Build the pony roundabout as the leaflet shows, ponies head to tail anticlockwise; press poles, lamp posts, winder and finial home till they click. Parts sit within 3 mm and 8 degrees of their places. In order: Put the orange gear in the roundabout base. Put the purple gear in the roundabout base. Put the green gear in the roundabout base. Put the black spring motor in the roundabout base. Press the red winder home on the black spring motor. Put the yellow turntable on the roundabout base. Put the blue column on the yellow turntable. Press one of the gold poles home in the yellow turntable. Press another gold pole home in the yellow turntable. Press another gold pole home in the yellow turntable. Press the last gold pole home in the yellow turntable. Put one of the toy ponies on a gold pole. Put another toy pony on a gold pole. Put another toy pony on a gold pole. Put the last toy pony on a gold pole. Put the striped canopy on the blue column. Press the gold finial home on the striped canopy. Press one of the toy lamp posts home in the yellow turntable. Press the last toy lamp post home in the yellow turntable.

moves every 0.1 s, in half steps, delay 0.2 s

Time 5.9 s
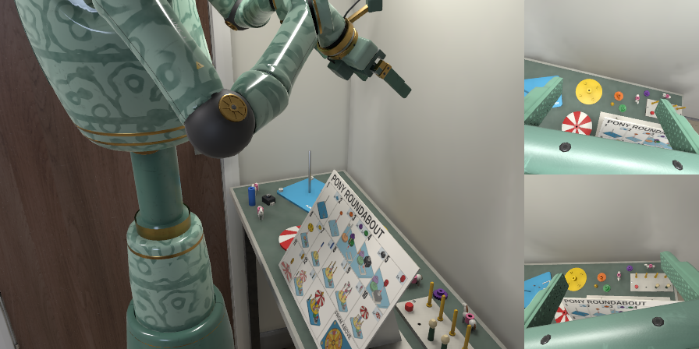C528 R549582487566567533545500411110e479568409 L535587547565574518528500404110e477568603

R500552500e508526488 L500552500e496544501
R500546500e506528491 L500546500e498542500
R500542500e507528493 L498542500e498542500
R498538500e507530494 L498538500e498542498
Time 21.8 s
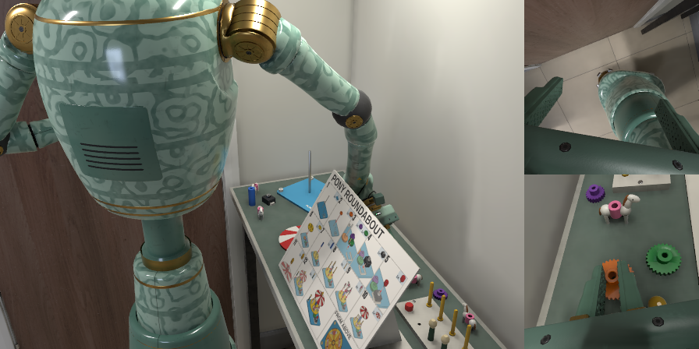C528 R572713530538566435414499449015e542612537 L391677589507598521595500468110e325625540

R472458562498470501500e511468526
R464466579497464499500
R461470586499460498500
R462472588500458500500
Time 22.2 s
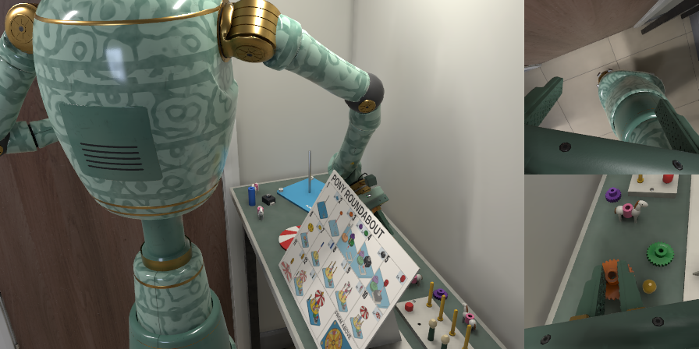C528 R568703541548566443424499435015e548602538 L391677589507598521595500468110e325625540

R460472589500458500500
R459470587499460498500
R457468586500460500500
R457466588500460500500
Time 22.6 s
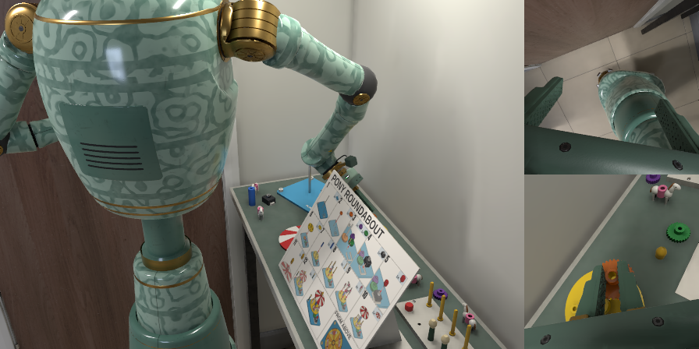C528 R558695563566566463451499413015e545600548 L391677589507598521595500468110e325625540

R457464588500458500500
R457464586500460500500
R458464585500460500500e484484538
R457462586500460500500
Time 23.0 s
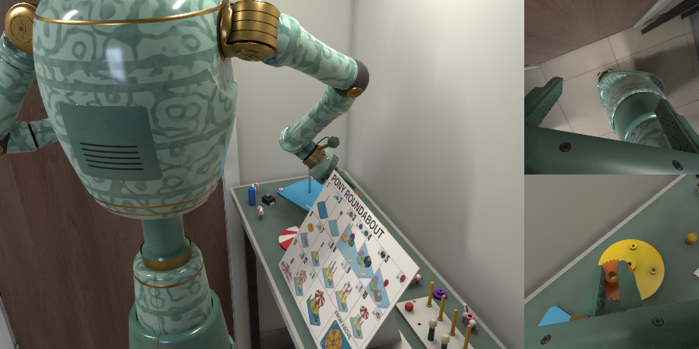C528 R550689580573566482477499403015e543598553 L391677589507598521595500468110e325625540

R457460586500460500500
R457460586500460500500
R455460587500460500500
R455458587500460500500
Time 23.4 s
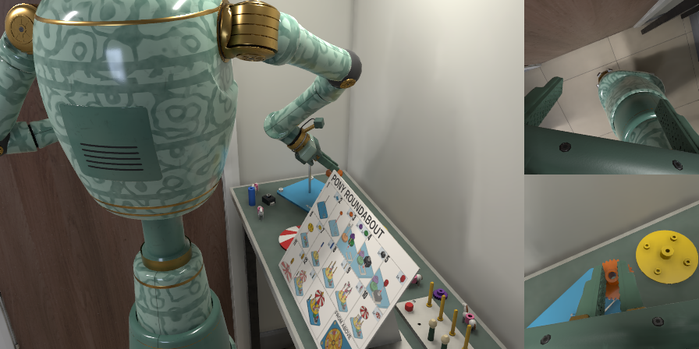C528 R540680599575566505507499400015e539595561 L391677589507598521595500468110e325625540

R454458585500460500500
R456464580503462501500
R461476571503466501500e484478524
R473498549500476500500e482492519
